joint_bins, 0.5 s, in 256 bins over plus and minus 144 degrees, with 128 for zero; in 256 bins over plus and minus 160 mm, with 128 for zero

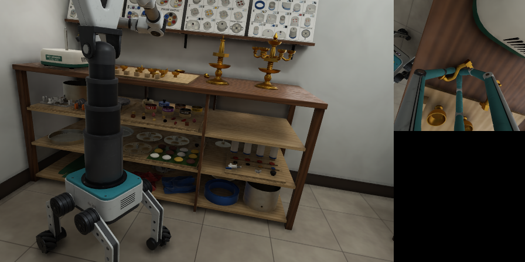R joints 37 59 -41 103 -122 92 -78, 490 -337 812, 10 -9 -99, 31 -94 12, 6, tips 0 -18 198, 3 2 199, -5 2 199. Torso joints 372. Base. Camera -839 659 1016, 47 -82 -33, -85 -53 10

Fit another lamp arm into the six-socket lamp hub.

130 128 129 130 129 131 129 14 128 128 128 128 128 128 128 128 128 128 128 128 128
